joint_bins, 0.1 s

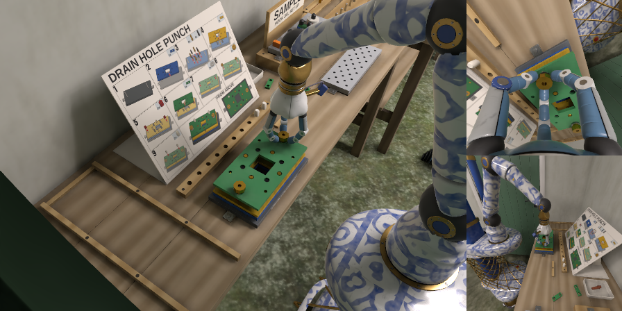R joints 8 16 -6 114 2 50 -136, 449 -91 68, 0 0 -100, -51 86 0, 26, tips 0 -21 147, 18 11 147, -18 10 147. Torso joints 439. Base. Camera 166 562 768, 37 -56 -75, -82 -57 2

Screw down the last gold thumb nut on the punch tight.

128 128 128 128 128 128 128 16 128 129 128 131 129 128 129 127 128 128 128 128 128
